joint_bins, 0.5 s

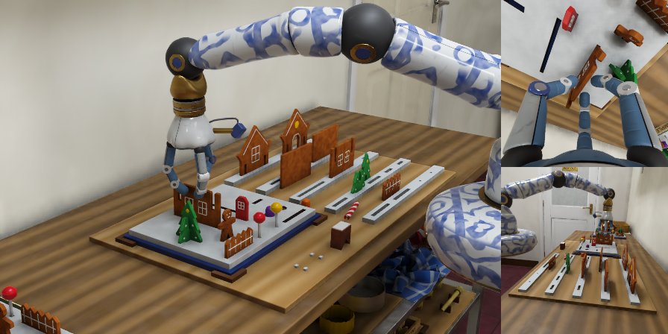R joints -21 63 -40 55 34 75 -78, 666 36 887, -4 -3 -100, 40 92 -4, 24, tips 0 -20 147, 17 10 147, -17 10 147. Torso joints 513. Camera 314 1274 1397, 18 -92 -34, -98 -20 1

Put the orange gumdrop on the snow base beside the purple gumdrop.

118 95 119 189 126 107 90 73 128 122 128 133 131 128 122 131 128 128
